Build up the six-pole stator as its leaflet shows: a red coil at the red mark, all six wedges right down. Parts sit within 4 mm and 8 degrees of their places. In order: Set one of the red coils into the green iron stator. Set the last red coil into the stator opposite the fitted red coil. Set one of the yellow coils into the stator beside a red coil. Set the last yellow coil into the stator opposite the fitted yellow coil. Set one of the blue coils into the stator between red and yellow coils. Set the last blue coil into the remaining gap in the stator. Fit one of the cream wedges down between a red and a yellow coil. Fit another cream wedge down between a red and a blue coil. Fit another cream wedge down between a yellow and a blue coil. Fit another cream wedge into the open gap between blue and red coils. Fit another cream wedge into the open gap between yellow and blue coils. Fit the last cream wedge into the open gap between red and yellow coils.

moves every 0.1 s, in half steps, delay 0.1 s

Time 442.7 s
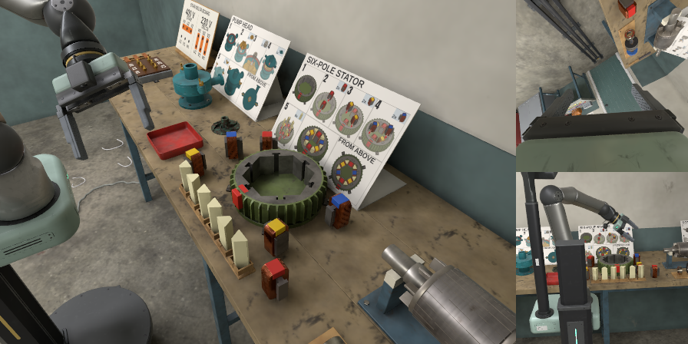C538 R440574368535565432593467516110e335509427

hold
R502500499
R506498498497496502500
R514496495493490505500
R524492493491482509500
R535490488486476512500
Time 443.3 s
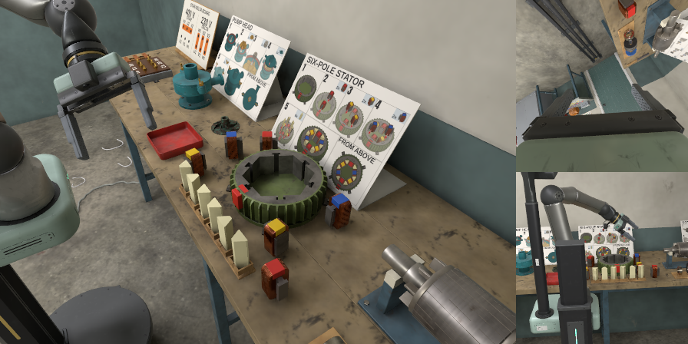C538 R441573368536564432593469521110e335509426

R544488486481470515500
R553488485477464519500
R563486485472458522500
R569486486467452526500
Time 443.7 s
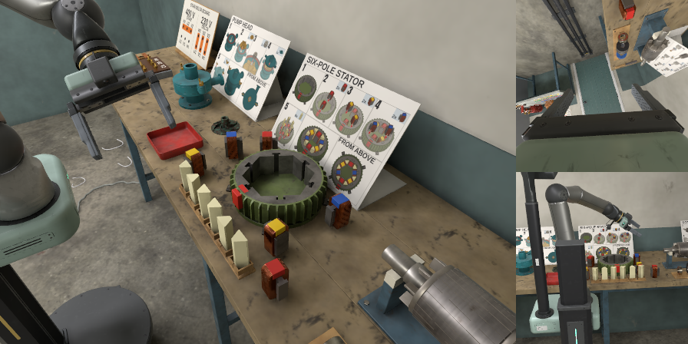C538 R451571365544559433588485545110e341508422

R576486486463446528500
R580490488459442531500
R584494490454440532500
R586496494450436533500
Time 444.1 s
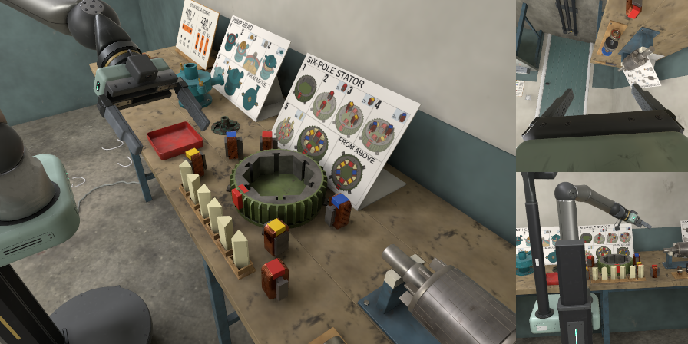C538 R467568362558552438563520575110e350507416

R588502497445432536500
R588512500440430537500
R583520503438428536500
R577526505435426536500e553512453
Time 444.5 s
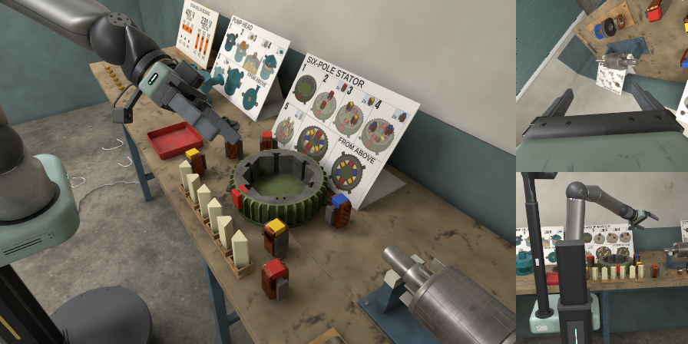C538 R487569361574547451510564576110e362508409

R572534506434424534500e552516449
R562542505434424534500e552520452
R555550513432422533500e550524453
R547558508432420528500e551524450
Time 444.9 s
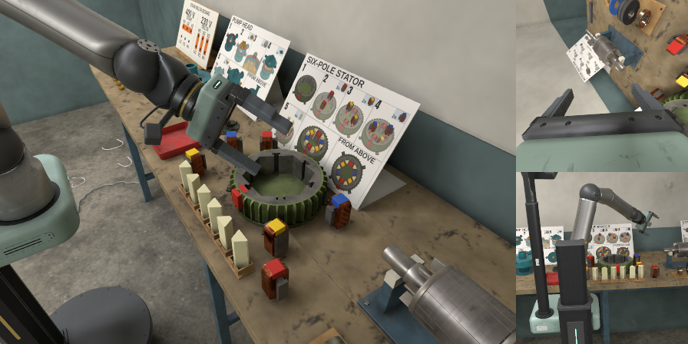C538 R501576362582548470462586534110e374511399

R535566505433422527500
R525570504437424525500
R517574503442424521500
R506580498445426519500
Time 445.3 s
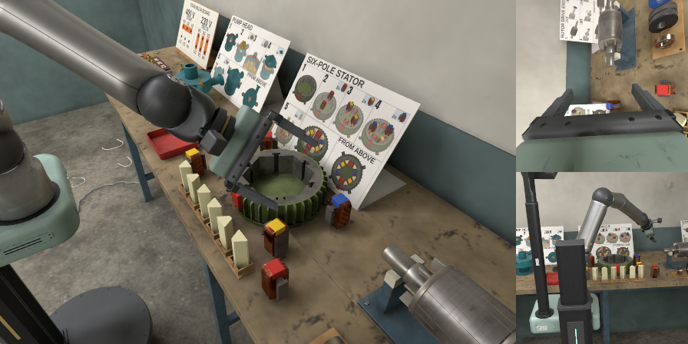C538 R511591364581558495447569451110e385517388

R497578495448428517500e537534462
R491576494453432516500
R488574494459436514500
R482568488465440512500
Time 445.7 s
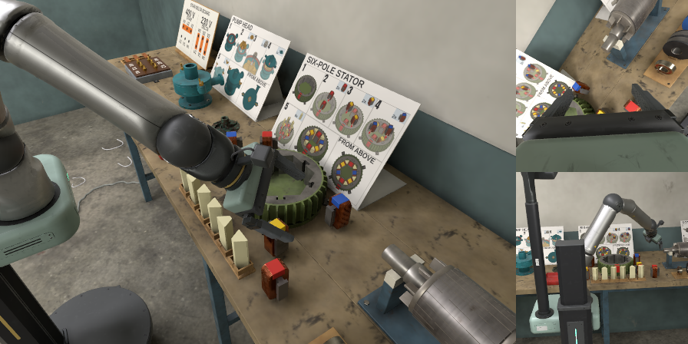C538 R511609364570570512481534408110e394525379

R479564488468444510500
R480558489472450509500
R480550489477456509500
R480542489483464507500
